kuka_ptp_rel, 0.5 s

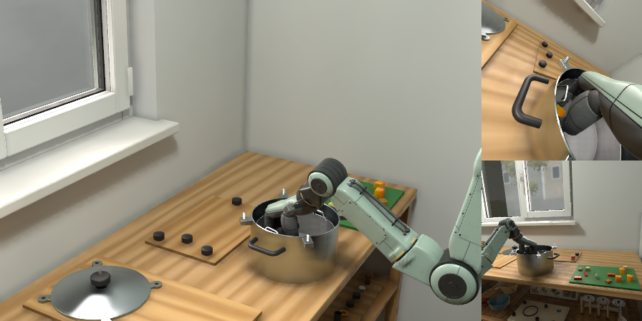R joints -19 3 121 -15 -89 21, 547 122 842, 0 0 -100, 99 -12 0, 16, tips 19 33 149, 20 82 150, 8 53 76, -13 52 67. Torso joints 604. Base. Camera -448 1210 1662, 67 -64 -37, -68 -73 2

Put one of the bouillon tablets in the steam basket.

PTP_REL {A1 8.56, A2 8.06, A3 8.01, A4 7.31, A5 -13.87, A6 -12.27}
GRIP(34.5)
SET_thumb({thumb_x 0.1, thumb_y -12.3, thumb_z 0.0})
SET_index({index_x 0.5, index_y 10.5, index_z 0.1})
SET_middle({middle_x 0.0, middle_y -0.6, middle_z 11.8})
SET_ring({ring_x 0.0, ring_y -2.8, ring_z 11.3})
